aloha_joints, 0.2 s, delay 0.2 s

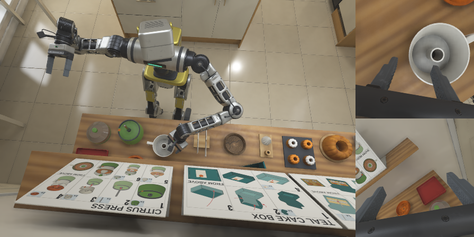R joints -11 67 82 140 -91 92 47, 308 -385 488, 94 2 -33, -9 -94 -32, 110. L joints 52 51 -60 114 -118 78 20, 449 175 118, 28 -20 -94, -58 -81 0, 60. Torso joints 445. Base. Camera 627 251 1222, -31 -8 -95, -24 97 0
[0.901, 0.893, -1.051, 1.995, -2.068, 1.370, 0.350, 0.55, -0.183, 1.176, 1.425, 2.443, -1.595, 1.604, 0.820, 1.00, 0.445, 0.000, 0.000, 0.000]

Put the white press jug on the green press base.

[0.923, 0.839, -1.061, 2.008, -2.087, 1.413, 0.404, 0.55, -0.184, 1.176, 1.425, 2.443, -1.596, 1.603, 0.820, 1.00, 0.445, 0.000, 0.000, 0.000]
